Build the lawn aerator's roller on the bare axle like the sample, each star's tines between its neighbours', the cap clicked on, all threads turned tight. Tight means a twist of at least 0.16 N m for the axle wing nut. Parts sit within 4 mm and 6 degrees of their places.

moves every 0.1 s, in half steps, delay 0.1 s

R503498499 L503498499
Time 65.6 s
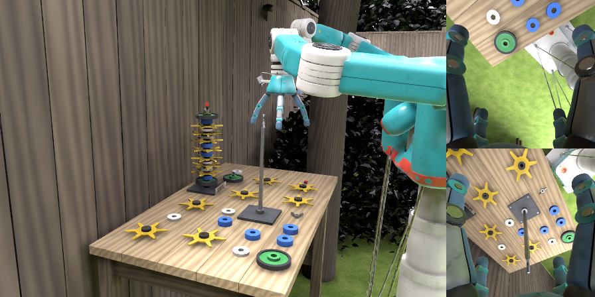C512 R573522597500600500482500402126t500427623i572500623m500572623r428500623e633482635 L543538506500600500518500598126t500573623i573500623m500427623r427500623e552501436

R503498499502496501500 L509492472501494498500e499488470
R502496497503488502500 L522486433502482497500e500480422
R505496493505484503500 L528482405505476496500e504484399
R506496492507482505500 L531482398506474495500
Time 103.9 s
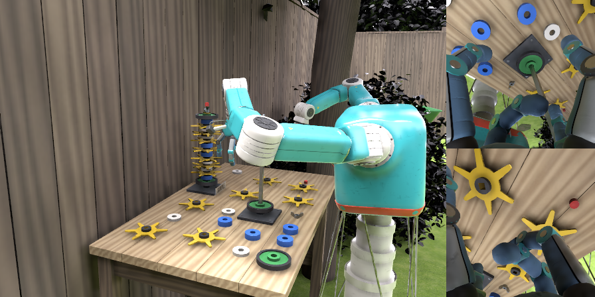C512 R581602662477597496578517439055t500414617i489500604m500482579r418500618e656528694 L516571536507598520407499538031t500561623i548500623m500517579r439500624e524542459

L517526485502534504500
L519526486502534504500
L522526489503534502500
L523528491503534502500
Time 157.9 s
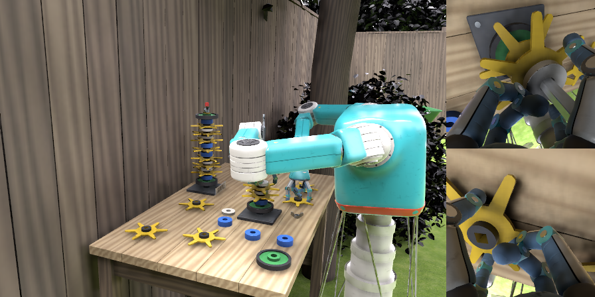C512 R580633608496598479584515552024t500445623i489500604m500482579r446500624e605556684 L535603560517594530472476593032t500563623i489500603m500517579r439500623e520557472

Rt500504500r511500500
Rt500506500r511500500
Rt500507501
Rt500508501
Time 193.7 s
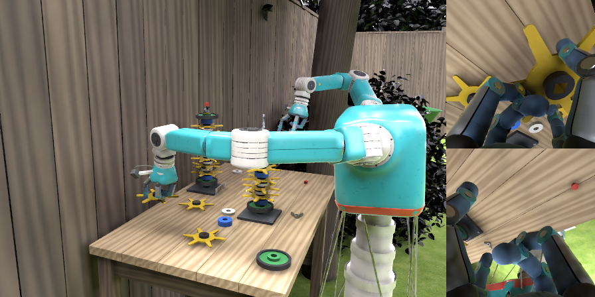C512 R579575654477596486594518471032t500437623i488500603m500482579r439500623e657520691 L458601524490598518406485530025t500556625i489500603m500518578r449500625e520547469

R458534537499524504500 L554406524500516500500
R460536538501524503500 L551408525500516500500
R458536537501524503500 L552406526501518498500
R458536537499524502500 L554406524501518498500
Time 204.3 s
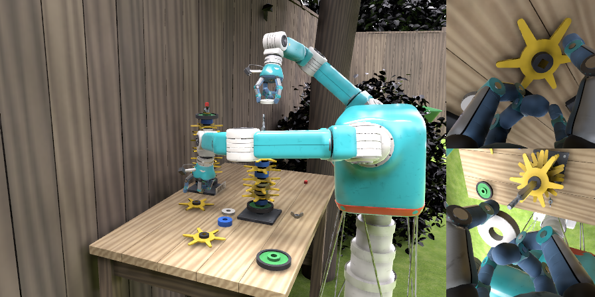C512 R542531572489594468588524540008t500461624i488500603m500482579r458500624e594497643 L484617577489598517404485525032t500563623i488500604m500517578r439500623e517554501

hold
R496504499
R486518495
R485528494
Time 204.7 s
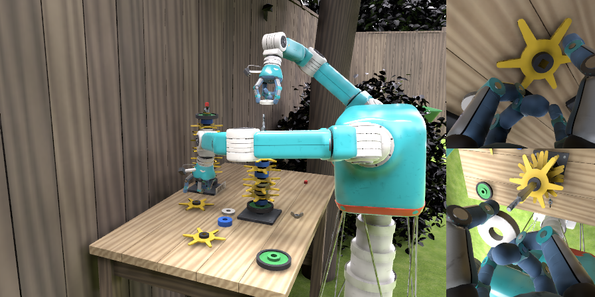C512 R541533572489594468588524540008t500461624i488500603m500482579r458500624e593497643 L484617576489598518404485525032t500563623i488500604m500517578r439500623e517554501

R492528497
R500528500
R503530499
R503532499
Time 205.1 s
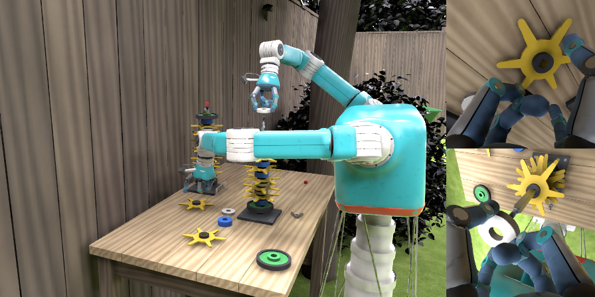C512 R539540572489594468588524540008t500461624i488500603m500482579r458500624e591500643 L484617576489598518404485525032t500563623i488500604m500517578r439500623e517554501

R503534499
R502536501
R501538498
R503544499
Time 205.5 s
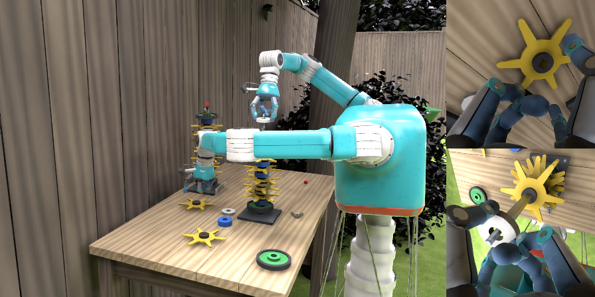C512 R539548572489594468588524540008t500461624i488500603m500482579r458500624e590503646 L484617576489598518404485525032t500563623i488500604m500517578r439500623e517554501

R503548499
R501554498
R501564498
R503568499 L500516500502502501500
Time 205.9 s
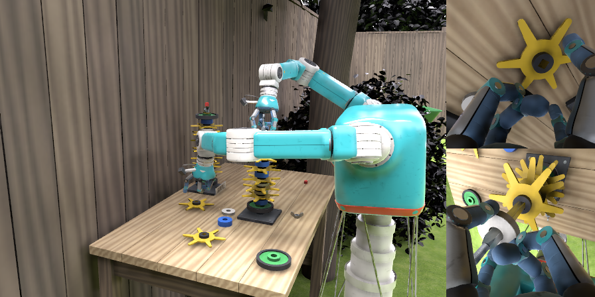C512 R539560572489594468588524540008t500461624i488500603m500482579r458500624e588507647 L484617576489598518404485525032t500563623i488500604m500517578r439500623e517554501

R503570499 L498548503
R501558498e490518500 L499566504501502498500
R500542500 L501562503
R503520499 L503540499
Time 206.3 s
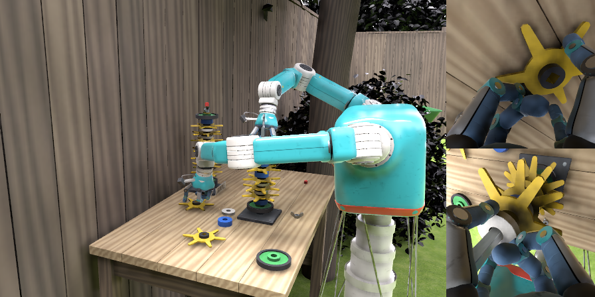C512 R539575572489594468588524540008t500461624i488500603m500482579r458500624e585513648 L484628577490598518405486526032t500563623i488500604m500517578r439500623e518559502

R503508499 L503516499
hold
hold
hold
Rt500483499r489500500
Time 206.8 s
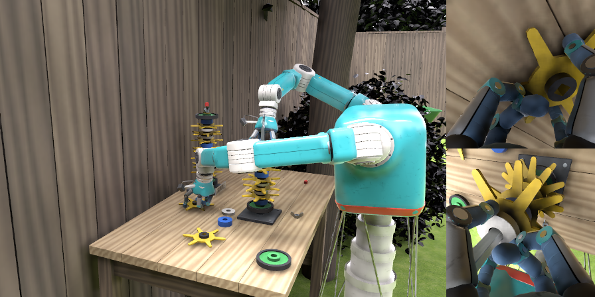C512 R539576572489594467588525540008t500461624i488500603m500482579r458500624e585514648 L484632577490598519405485526032t500563623i488500604m500517578r439500623e519562503

hold
Rt500483499r489500500
Rt500485498r489500499
R503496499t500492499r491500499 Li500500499
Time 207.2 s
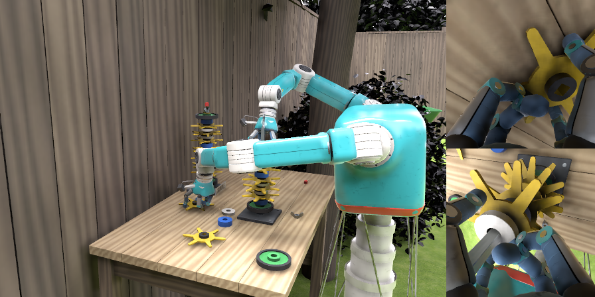C512 R539577572489594468588524540025t500444623i488500603m500482579r448500624e585514648 L484632577490598519405485526032t500563623i488500604m500517578r439500623e519562503

Rt500495500r492500499
Rt500498501
Rr497500500
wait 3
Lt500490500r511500502
hold
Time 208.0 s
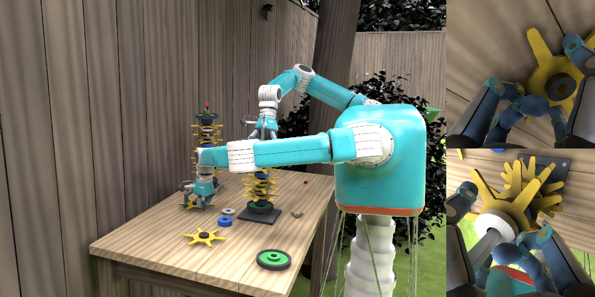C512 R539577572489594468588524540032t500437623i488500603m500482579r439500623e585514648 L484632577490598519405485526032t500563623i489500603m500517578r439500623e519562503

Lr511500501
Lt500496500r509500501
Lt500495500r511500501
Lr511500500
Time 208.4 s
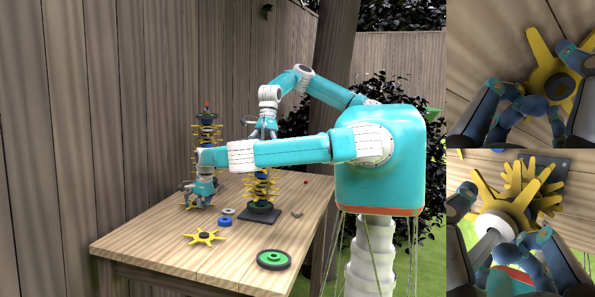C512 R539577572489594468588524540032t500437623i488500603m500482579r439500623e585514648 L484632577490598519405485526024t500555623i489500603m500517578r446500625e519562503

L501498498t500494500
hold
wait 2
R510472521 L501488498
R517448546 L501478498
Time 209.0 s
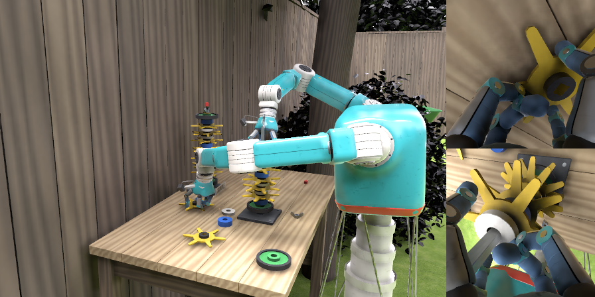C512 R539576572489594468588524541032t500437623i488500603m500482579r439500623e585514648 L484632577490598519405485526023t500554623i489500603m500517578r448500625e519562503

R528450572 L502468501
R534464589500504500500 L502470501
R537474598501512498500 L499470502
R542478599502516497500 L502470501
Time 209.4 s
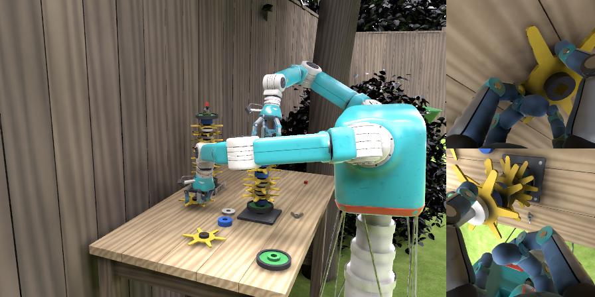C512 R545567590488594468589525538032t500437623i488500603m500482579r439500623e595510661 L484627577490598518405485526023t500554623i489500603m500517578r448500625e518560503

R544482595503520499500e578490563 L503470499
R544484595503524499500e583492556 L503472499
R545484594504524498500e586496551 L500472500
R547484595504526498500 L500474500
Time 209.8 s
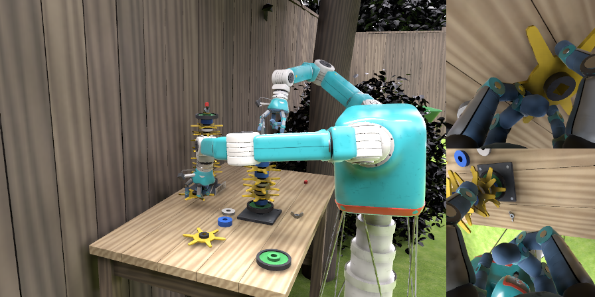C512 R554564611484595472595523523032t500437623i488500603m500482579r439500623e612509676 L484621577490598518405485526023t500554623i489500603m500517578r448500625e518557502

R552484591504526498500 L501472498
R558486588502526497500 L501472498
R565490586502526497500 L501472498
R571492580504526498500 L503472499
